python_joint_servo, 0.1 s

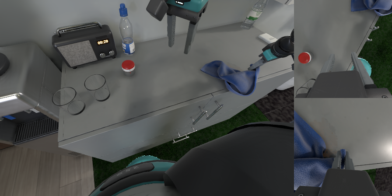R joints 80 93 -102 71 89 -51 -15, 310 -651 895, 26 -23 -94, -10 -97 21, 7. L joints 108 -9 -88 82 99 -79 35, 340 -215 1091, 15 -22 -96, -84 -54 -1, 42. Torso joints 264. Camera 75 -23 1299, 51 -18 -84, -33 -94 0
right.servo_j([1.401, 1.626, -1.778, 1.244, 1.561, -0.887, -0.262])
right.gripper.move(0.007)
left.servo_j([1.884, -0.160, -1.532, 1.431, 1.720, -1.380, 0.610])
left.gripper.move(0.042)
torso.move(0.264)

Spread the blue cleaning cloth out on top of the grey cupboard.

right.servo_j([1.384, 1.445, -1.771, 0.944, 1.694, -0.902, -0.417])
right.gripper.move(0.006)
left.servo_j([1.884, -0.159, -1.532, 1.432, 1.721, -1.380, 0.610])
